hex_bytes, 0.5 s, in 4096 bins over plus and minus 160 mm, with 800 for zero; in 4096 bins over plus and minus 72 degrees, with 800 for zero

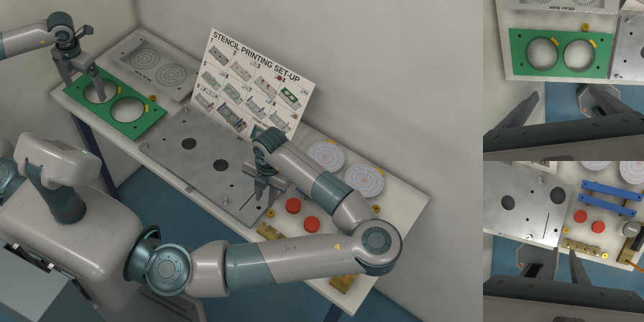R 70 1173 671, 0 100 0, 86 0 -51, 28. L -515 1165 1080, 0 100 -1, 89 -1 -46, 128. Base. Camera 1339, 0 83 56, 100 0 0

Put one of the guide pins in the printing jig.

7738CEB038007FD81FC77821753855800800800000800800800
